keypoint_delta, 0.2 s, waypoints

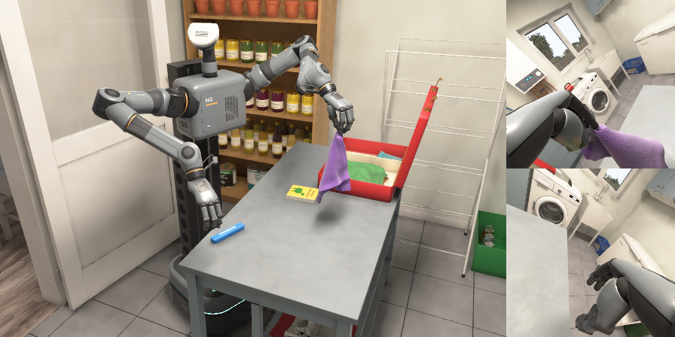R -150 761 1185, -1 100 0, 50 0 -87, 56, tips 16 11 124, 27 83 125, 6 83 124, -16 84 121. L 303 565 1462, 11 98 -16, -60 19 78, 0, tips 13 -43 121, 24 -54 124, 6 -59 125, -13 -50 121. Base. Camera 1748, -1 44 90, 100 2 0

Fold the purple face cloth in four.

R499500500503500496499500504t500500500i500499500m500500500r500500500 L499500500501499500501499500t507477489i498517492m500510495r500499500 B500500500
